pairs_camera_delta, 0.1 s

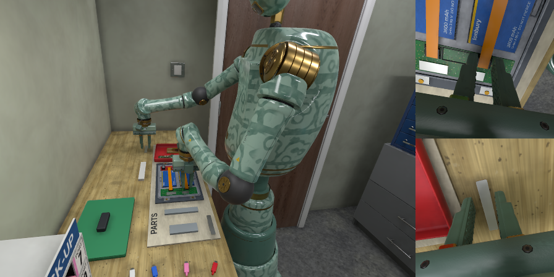R -328 39 1146, -6 92 40, -98 2 -20, 26. L -82 179 853, -6 92 40, 98 -2 21, 19. Base. Camera 549, 6 -91 -40

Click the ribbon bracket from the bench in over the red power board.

R: position x=+0 y=+0 z=+0 | L: position x=-7 y=-17 z=+30 rotation rx=+0.0 ry=+0.1 rz=-0.1 grip=-19 | base forward=+0 left=+0 turn_left=+0.0
